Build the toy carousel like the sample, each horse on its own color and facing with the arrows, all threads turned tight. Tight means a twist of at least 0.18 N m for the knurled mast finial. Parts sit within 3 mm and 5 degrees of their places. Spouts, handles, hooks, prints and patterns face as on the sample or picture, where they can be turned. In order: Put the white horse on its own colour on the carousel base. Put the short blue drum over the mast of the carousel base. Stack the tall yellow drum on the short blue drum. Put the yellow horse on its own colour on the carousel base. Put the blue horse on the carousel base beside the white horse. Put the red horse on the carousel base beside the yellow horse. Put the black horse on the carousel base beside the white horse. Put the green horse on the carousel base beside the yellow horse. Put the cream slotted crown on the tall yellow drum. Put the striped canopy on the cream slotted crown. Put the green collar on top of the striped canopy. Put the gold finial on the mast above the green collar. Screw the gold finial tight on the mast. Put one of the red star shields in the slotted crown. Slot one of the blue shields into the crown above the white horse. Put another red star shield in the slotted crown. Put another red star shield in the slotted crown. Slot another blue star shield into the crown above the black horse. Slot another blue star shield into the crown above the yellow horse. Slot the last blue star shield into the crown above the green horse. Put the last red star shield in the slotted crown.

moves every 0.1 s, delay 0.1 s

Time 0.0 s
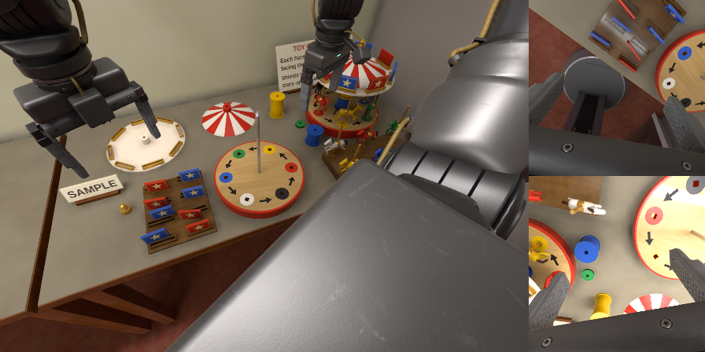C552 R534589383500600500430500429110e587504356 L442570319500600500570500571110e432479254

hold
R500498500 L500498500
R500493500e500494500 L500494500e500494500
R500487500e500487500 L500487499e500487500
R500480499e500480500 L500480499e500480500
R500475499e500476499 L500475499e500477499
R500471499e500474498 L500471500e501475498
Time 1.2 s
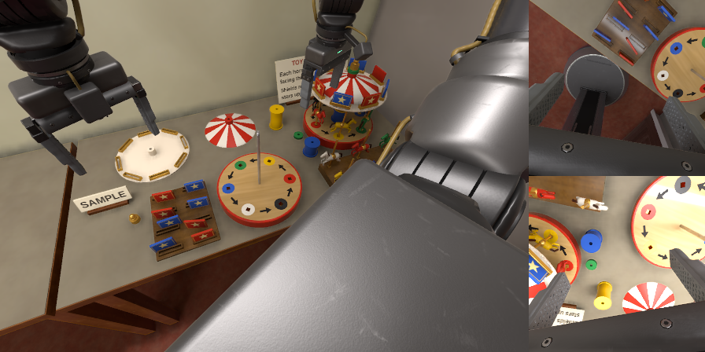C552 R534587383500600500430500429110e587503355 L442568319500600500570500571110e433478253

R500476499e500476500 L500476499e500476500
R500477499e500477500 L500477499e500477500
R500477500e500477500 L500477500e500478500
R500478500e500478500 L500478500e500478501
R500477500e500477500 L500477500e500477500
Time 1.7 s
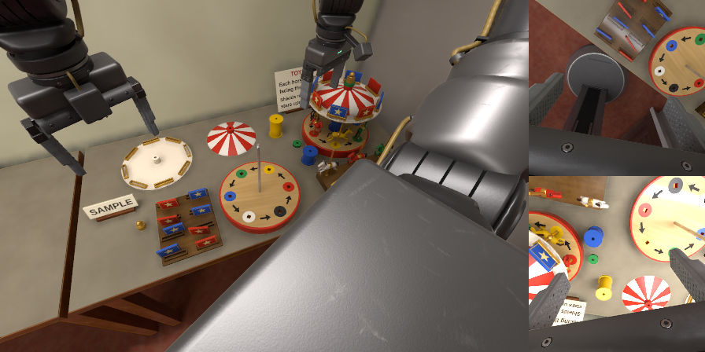C552 R534587383500600500430500429110e587503355 L442568319500600500570500571110e433478253

R500477500e500477500 L500477500e500477500
R500477500e500477500 L500477500e500477500
R500479500e500479501 L500480500e499478501
R499484499e500481503 L500485499e498480503
R499491500 L500491499
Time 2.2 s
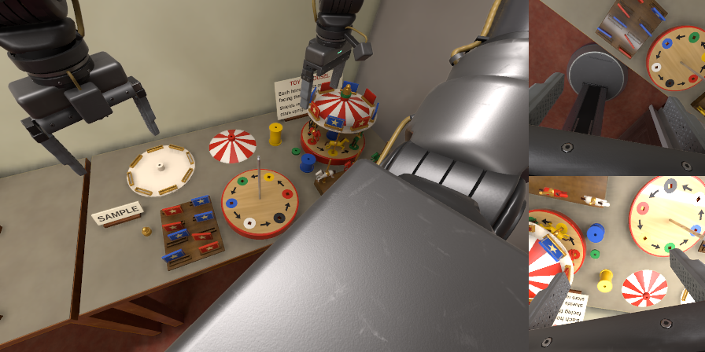C552 R534587383500600500430500429110e587504355 L442569319500600500570500571110e433478253

hold
hold
hold
hold
hold
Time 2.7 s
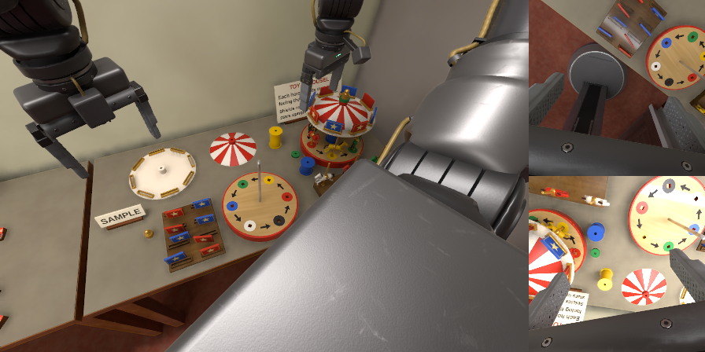C552 R534589383500600500430500429110e587504356 L442570319500600500570500571110e432479253

R500499499 Le496501501
Le490505504
L499500501e484509506
Le483512507
Le483513507
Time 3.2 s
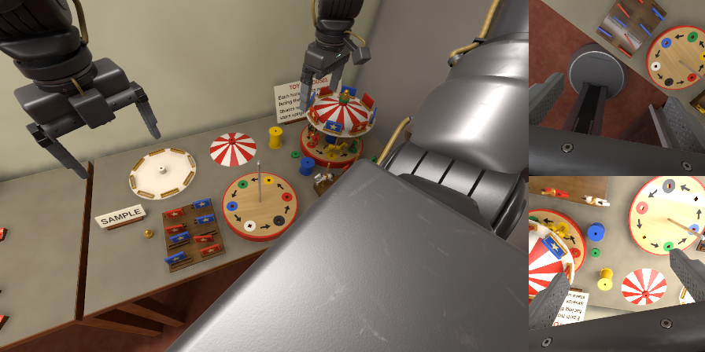C552 R534589383500600500430500429110e587505356 L442570319500600500570500571110e429481255

Le485513507
hold
hold
hold
B500500498
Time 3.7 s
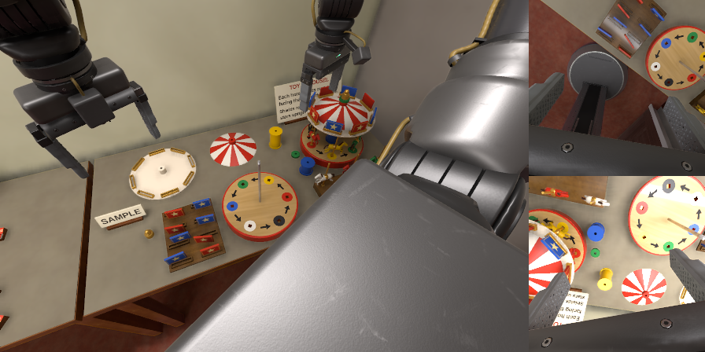C552 R534589383500600500430500429110e587504356 L442570319500600500570500571110e423485257

B498500487
B494500470
R502499499 L502499499 B491500453
R506499499 L506498499 B489500446
L506498499 B490500450
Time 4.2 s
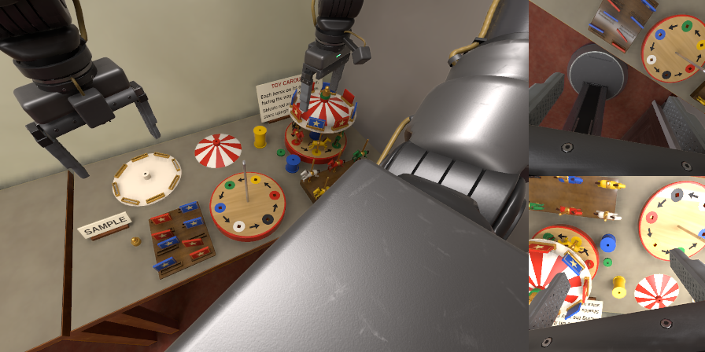C552 R534589383500600500430500429110e585504358 L442570319500600500570500571110e423485256

R502500499 B493500465
B497500485
R492500500 L491502499
hold
hold
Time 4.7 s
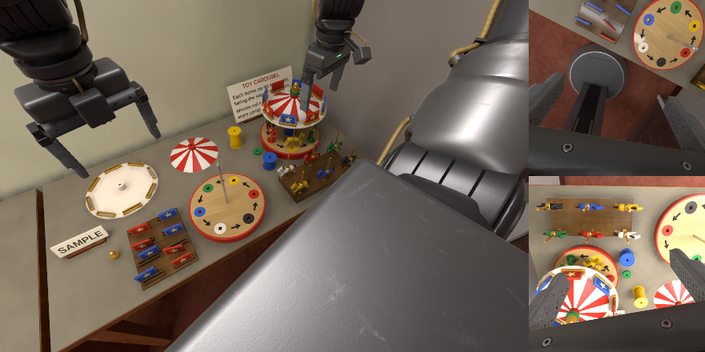C552 R534589383500600500430500429110e588505356 L442570319500600500570500571110e424485257

L503499500
hold
hold
hold
hold
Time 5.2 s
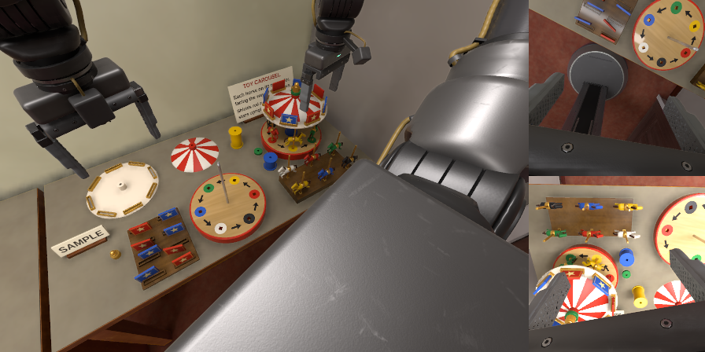C552 R534589383500600500430500429110e586505356 L442570319500600500570500571110e422485257

hold
R501500500
R504501500500499500500
R507501500500498501500
R508502501500497501500
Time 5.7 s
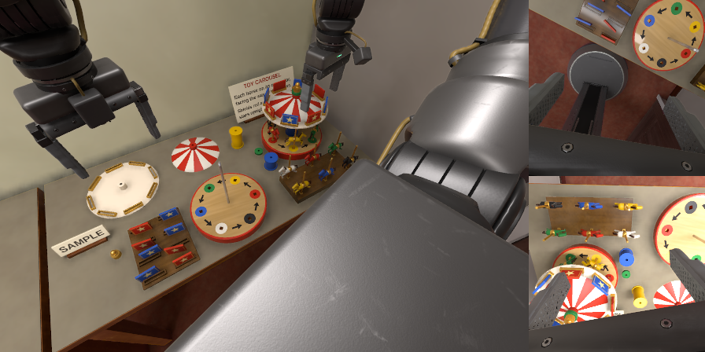C552 R534589383500600500430500428110e587505356 L442570319500600500570500571110e423485257

R510503501500496502500e512505495
R512505501500494502500e513505494
R515506500500493502500e516508493
R516508499500492502500e517512494
R517510499500491503500e519514493
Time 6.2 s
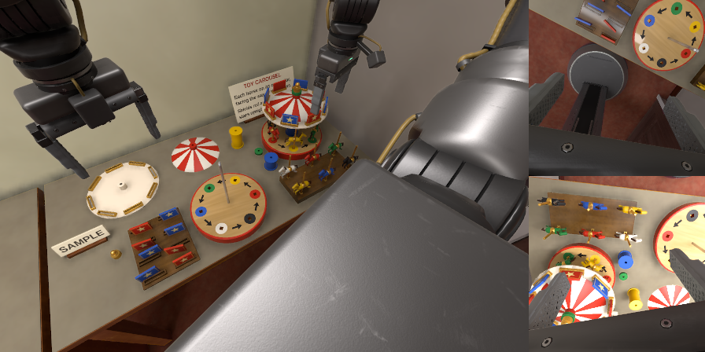C552 R540591383497600500437497422110e594508354 L442570319500600500570500571110e423485257

R516513498499489504500e520517493
R515516497499487504500
R512519495499486504500
R510521494499484505500
R507523492499482506500e515528497
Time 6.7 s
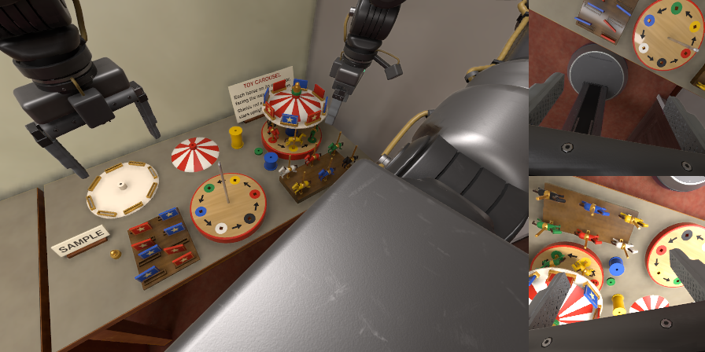C552 R547599382490599497455492411110e603517350 L442570319500600500570500571110e423485257

R503525491499479506500e514532499
R498527490499477506500e511534502
R493527490500476507500e507533503
R488527489501474507500e504535505
R484527489501472507500e499532508
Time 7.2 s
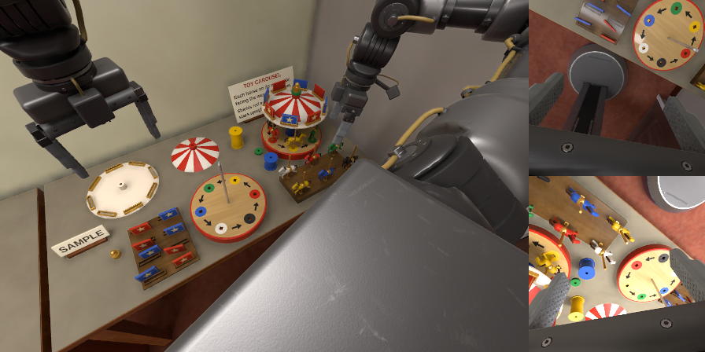C552 R548610378482598491487488402110e609532350 L442570319500600500570500571110e423485257

R480526488502469507500e495532511
R476524489502468508500e491529513
R473521490504467508500e487526515
R473519490504466507500
R472516491505465506500
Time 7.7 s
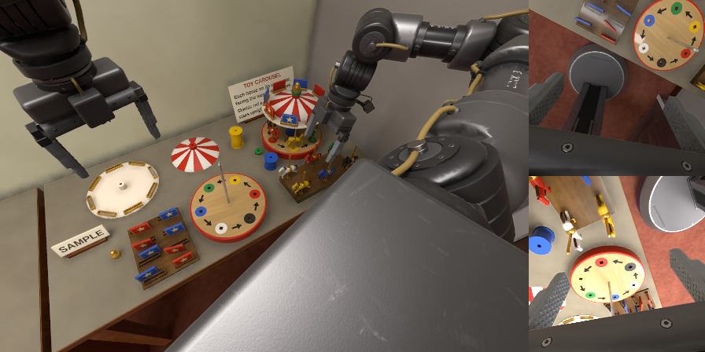C552 R536623372476596482544494410110e606546355 L442570319500600500570500571110e423485257

R472513493506464505500e478518519
R473509495507465505500e477510518
R475506497508465504500e476501518
R478504498508466503500e476497517
R480501501509466502500e475493516
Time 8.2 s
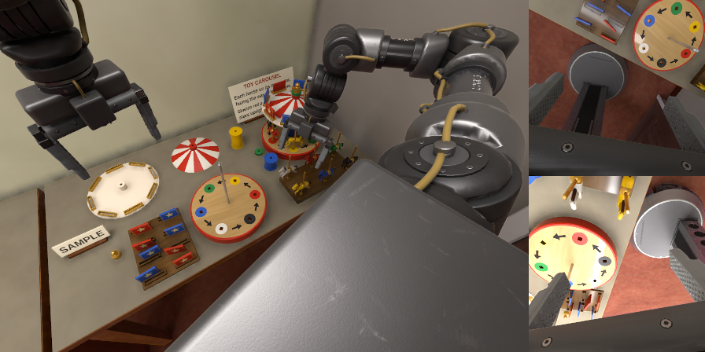C552 R524629370480596479587507451110e595554364 L442571319500600500570500571110e423485257

R483499503509468501500e476492513
R486497505509469500500e476490513
R489496506509471500500e479487511 Le499499501
R491494508508473499500e480485509
R494493509508475498500e483484508
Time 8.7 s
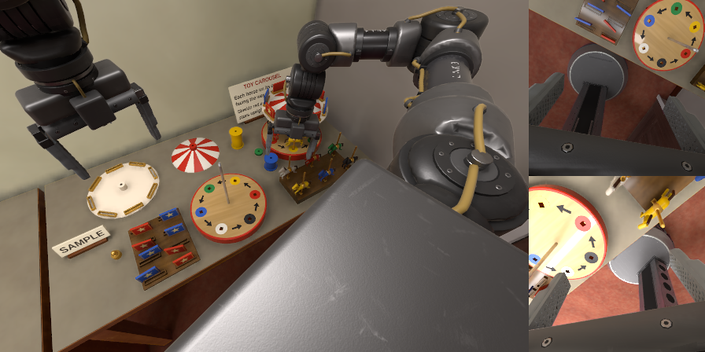C552 R517629372488598486599512503110e583550371 L442571319500600500570500571110e423485257

R496492510508478497500e485483507
R498492510507480497500e486483505
R499492509506483497500e489485504
R500492509506485497500e490485502
R500493508505487497500e492486502
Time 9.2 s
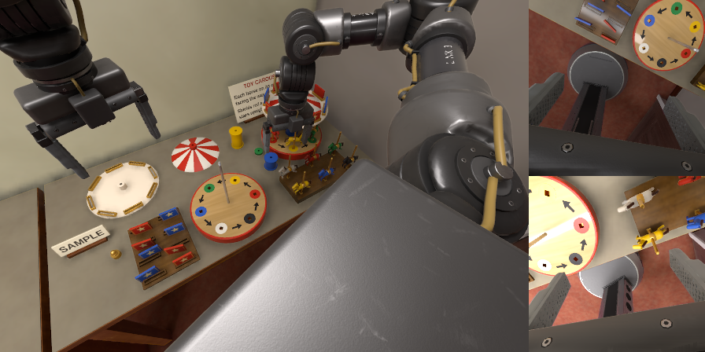C552 R515625377496600495592505538110e576542374 L442571319500600500570500571110e423486257

R501494507504490498500e494491501
R501495505503493498500e496492501
R501497503502495499500
hold
hold
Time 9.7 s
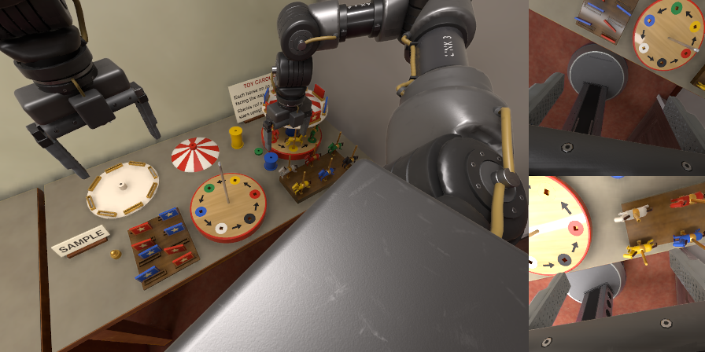C552 R515622379500600500586500551110e573537374 L442570319500600500570500571110e423485257

R500500500
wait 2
R502507503500500500489 L489504498500496500500
R505515507500500499460 L478508497500490500500
R509527513500500499460 L463514495500476500500
R509534517500500500460 L454517495500461500500
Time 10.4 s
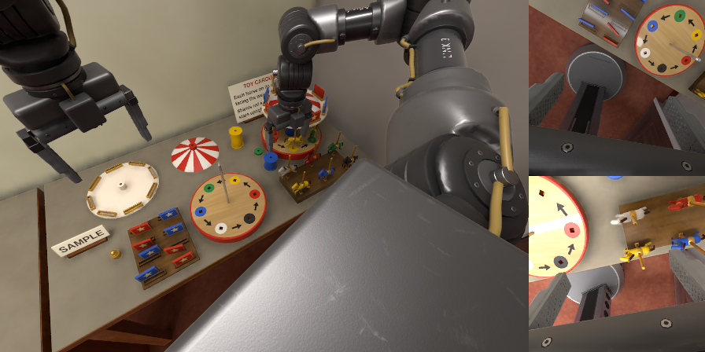C552 R516626381500600500586500551101e573538374 L437572318500600500564500577110e420486257

R511539518500500500460 L448519493500451500500
R510538517501500500460 L448519493500448500500
R509532513501500500467 L448519493500449500500
R506523508e497507501 L450518493500452500500
R502512503 L458515494500466501500
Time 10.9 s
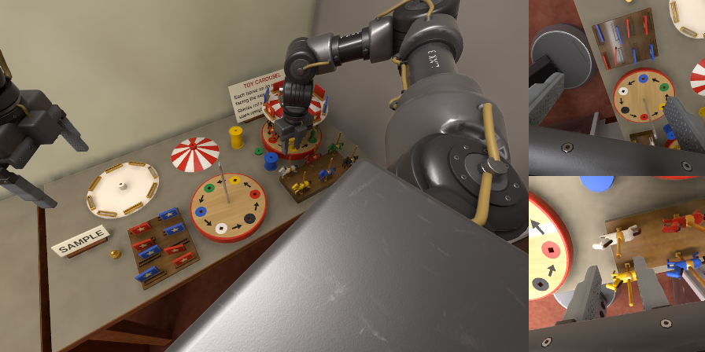C552 R521643389501600500586500551032e573546375 L412581315501600500488500599110e403495254

L469512495500481501500
L483506497500493501500
L494502499
hold
hold
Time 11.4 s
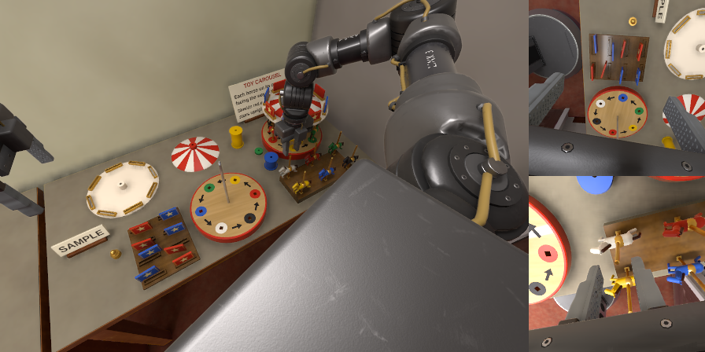C552 R522645390500600500586500551032e572546375 L401585314500600500464500593110e396500252

hold
R500510500
R501519500500499500500e498514501
R501524500
R501521500
